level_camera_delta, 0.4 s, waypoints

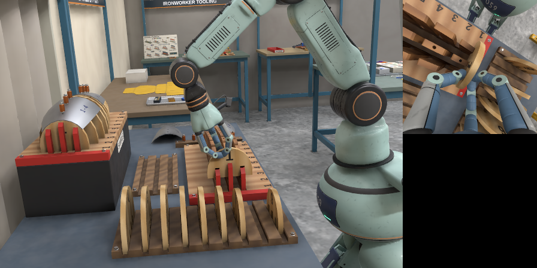R 37 382 1114, 37 93 6, 7 4 -100, 5, tips 0 -15 145, 6 6 143, -5 7 143. Base. Camera 517, -1 28 96, 100 5 0

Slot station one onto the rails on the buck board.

R500537500496500500522t500529480i472481473m526480473 B500500500
